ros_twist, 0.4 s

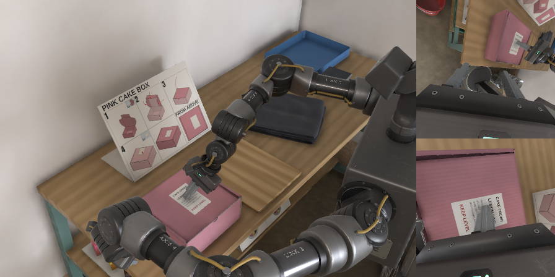R 579 129 118, 40 29 -87, 91 -22 35, 0. L 519 438 254, 12 -55 -83, -20 -83 52, 73. Base. Camera 46 980 1188, 37 -67 -64, -88 -48 1

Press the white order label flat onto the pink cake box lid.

right_twist: {linear: {x: 0.000, y: 0.000, z: 0.020}, angular: {x: 0.00, y: 0.00, z: 0.00}}
right_gripper: {position: 0.000}
left_twist: {linear: {x: 0.000, y: 0.000, z: 0.000}, angular: {x: 0.00, y: 0.00, z: 0.00}}
left_gripper: {position: 0.073}
cmd_vel: {linear: {x: 0.000, y: 0.000}, angular: {z: 0.000}}
